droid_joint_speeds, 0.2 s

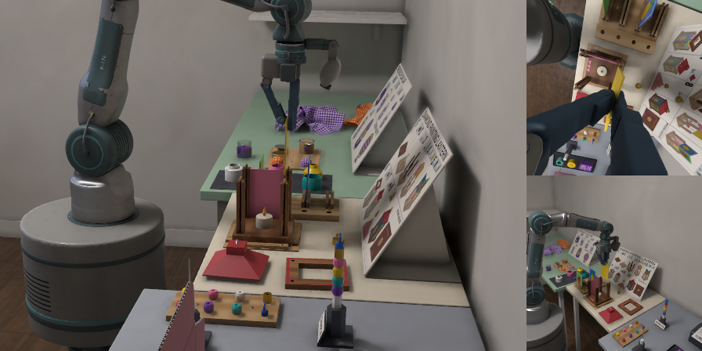R joints 62 7 97 0 75 80, 244 -411 261, -1 0 -100, 62 -79 0, 2. Torso joints 26. Base. Camera -904 -1454 637, 68 66 -30, 70 -71 1

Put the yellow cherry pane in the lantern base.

[0.00, 0.01, 0.02, 0.00, -0.03, -0.02, 1.00, 0.000, 0.000, 0.000, 0.00]
